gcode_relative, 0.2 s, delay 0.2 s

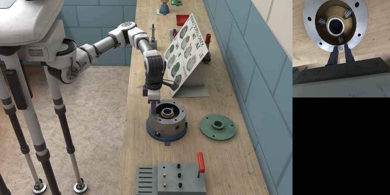R 617 -81 110, 0 1 -100, 1 -100 -1, 20. Base. Camera 610 -1055 957, -2 78 -63, 100 2 0

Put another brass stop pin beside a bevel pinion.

G91 G1 X0.0 Y-1.0 Z8.4
